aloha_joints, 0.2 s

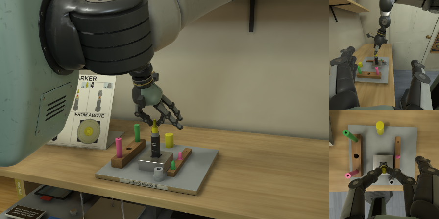R joints 109 31 -118 115 -68 -15 -95, 552 -166 176, 37 -8 -93, -7 -100 6, 7, tips 0 -14 144, 23 78 145, 0 11 146, -23 88 140. L joints 30 53 -22 99 -66 48 119, 493 150 310, -6 -100 -7, -99 7 -13, 126, tips 0 76 145, 23 -74 147, 0 -74 147, -23 -74 147. Torso joints 823. Camera -404 -415 519, 93 21 -29, 21 -98 -3
[0.531, 0.923, -0.388, 1.720, -1.153, 0.837, 2.081, 1.00, 0.000, 0.076, 0.145, 0.023, -0.074, 0.147, 0.000, -0.074, 0.147, -0.023, -0.074, 0.147, 1.907, 0.543, -2.068, 2.008, -1.192, -0.258, -1.657, 0.05, 0.000, -0.014, 0.144, 0.023, 0.078, 0.145, 0.000, 0.011, 0.146, -0.023, 0.088, 0.140, 0.823]

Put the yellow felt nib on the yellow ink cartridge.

[0.531, 0.923, -0.388, 1.720, -1.153, 0.838, 2.081, 1.00, 0.000, 0.076, 0.145, 0.023, -0.074, 0.147, 0.000, -0.074, 0.147, -0.023, -0.074, 0.147, 1.907, 0.542, -2.068, 2.008, -1.192, -0.257, -1.658, 0.06, 0.000, -0.015, 0.144, 0.023, 0.078, 0.145, 0.000, 0.011, 0.146, -0.023, 0.090, 0.140, 0.823]
